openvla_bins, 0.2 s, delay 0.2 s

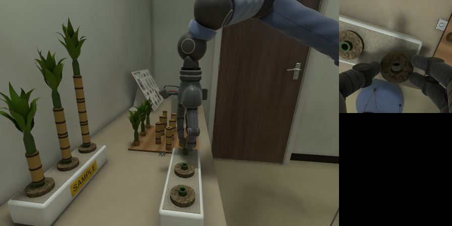R 56 78 533, -1 96 29, -9 -29 95, 45, tips 0 -34 176, 15 33 178, -15 33 177. Base. Camera 344, 1 -96 -29

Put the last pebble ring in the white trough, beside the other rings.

128 131 129 128 128 128 50 128 128 128 128 128 128 128 128 128 128 128 128
